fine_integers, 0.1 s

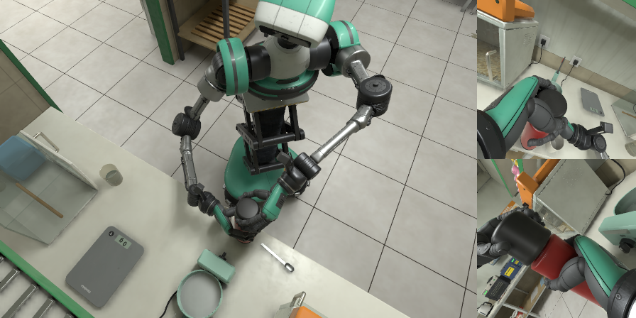R 566 -251 144, 19 98 0, 98 -19 -1, 48, tips 16 10 124, 20 76 125, 5 70 125, -12 74 121, -28 93 107. L 554 -294 246, -25 -82 -52, -96 29 -1, 55, tips 15 -13 124, 21 -80 125, 3 -85 125, -13 -89 122, -27 -94 108. Camera 816 -366 1022, -48 12 -87, 24 97 0
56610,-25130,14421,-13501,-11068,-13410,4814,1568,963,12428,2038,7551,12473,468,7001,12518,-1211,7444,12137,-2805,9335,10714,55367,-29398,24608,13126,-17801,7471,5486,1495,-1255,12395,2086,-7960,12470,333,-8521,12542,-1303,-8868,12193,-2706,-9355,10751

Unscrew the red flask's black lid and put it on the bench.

56897,-25251,14378,-14310,-10430,-14222,3346,1483,4159,12034,1982,5553,12082,486,6526,12376,-1217,6847,12044,-2666,9007,10797,55593,-29597,24864,14399,-17064,8181,3999,1756,-5002,11525,2018,-5560,12001,402,-6787,12229,-1178,-8343,12188,-2706,-8955,10851
